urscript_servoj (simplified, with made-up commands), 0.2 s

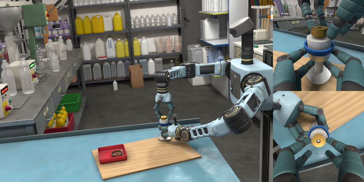R joints 92 1 -83 63 -92 97 -102, 515 39 143, 0 0 -100, 96 -28 0, 35, tips 19 -26 131, 19 26 131, -19 25 131, -19 -25 131. L joints 71 58 -104 108 -113 -15 -88, 520 62 74, 54 -83 -18, -84 -54 0, 45, tips 19 32 130, 19 -29 131, -19 -15 131, -19 19 130. Torso joints 646. Base. Camera 582 1732 771, 4 -96 -27, -100 -2 -8
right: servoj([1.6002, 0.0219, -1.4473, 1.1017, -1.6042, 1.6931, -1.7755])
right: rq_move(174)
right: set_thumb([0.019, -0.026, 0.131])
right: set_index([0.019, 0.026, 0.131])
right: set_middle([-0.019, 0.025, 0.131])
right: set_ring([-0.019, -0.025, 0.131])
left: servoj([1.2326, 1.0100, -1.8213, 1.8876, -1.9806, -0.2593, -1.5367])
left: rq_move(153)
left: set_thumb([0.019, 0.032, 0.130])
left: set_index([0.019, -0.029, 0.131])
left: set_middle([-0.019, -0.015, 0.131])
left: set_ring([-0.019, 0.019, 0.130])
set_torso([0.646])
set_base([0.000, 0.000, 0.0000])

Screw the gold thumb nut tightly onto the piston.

right: servoj([1.6098, -0.0124, -1.4566, 1.0170, -1.6006, 1.6869, -2.4627])
right: set_index([0.019, 0.027, 0.131])
left: servoj([1.2320, 1.0101, -1.8218, 1.8871, -1.9815, -0.2631, -1.5357])
left: rq_move(186)
left: set_thumb([0.019, 0.008, 0.123])
left: set_index([0.019, 0.010, 0.113])
left: set_middle([-0.019, 0.019, 0.110])
left: set_ring([-0.019, -0.016, 0.111])
set_base([0.000, 0.000, 0.0001])
